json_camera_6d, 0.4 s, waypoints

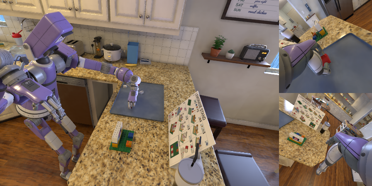R -344 69 535, -7 81 58, 97 20 -15, 96, tips 15 -12 123, 21 106 124, 4 106 125, -13 107 122. L -73 113 1128, -9 85 53, 10 -52 85, 16, tips 17 -25 107, 18 -67 108, 6 -45 63, -10 -42 57. Base. Camera 782, 8 -81 -58
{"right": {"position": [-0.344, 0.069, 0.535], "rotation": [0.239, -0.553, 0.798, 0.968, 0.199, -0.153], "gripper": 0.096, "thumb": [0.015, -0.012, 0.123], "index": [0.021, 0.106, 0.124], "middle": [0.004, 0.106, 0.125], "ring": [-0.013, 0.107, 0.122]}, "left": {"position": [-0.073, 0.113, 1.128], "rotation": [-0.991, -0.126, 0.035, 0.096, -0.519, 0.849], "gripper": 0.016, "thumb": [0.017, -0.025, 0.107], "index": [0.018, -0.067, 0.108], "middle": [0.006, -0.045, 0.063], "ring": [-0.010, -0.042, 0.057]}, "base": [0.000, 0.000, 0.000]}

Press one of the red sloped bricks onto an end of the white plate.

{"right": {"position": [-0.344, 0.069, 0.535], "rotation": [0.240, -0.553, 0.798, 0.968, 0.199, -0.153], "gripper": 0.096, "thumb": [0.015, -0.012, 0.123], "index": [0.021, 0.106, 0.124], "middle": [0.004, 0.106, 0.125], "ring": [-0.013, 0.107, 0.122]}, "left": {"position": [-0.078, 0.101, 1.079], "rotation": [-0.982, 0.018, -0.186, -0.167, -0.533, 0.830], "gripper": 0.001, "thumb": [0.018, -0.034, 0.103], "index": [0.019, -0.056, 0.103], "middle": [0.006, -0.045, 0.063], "ring": [-0.010, -0.043, 0.056]}, "base": [0.000, 0.000, 0.000]}
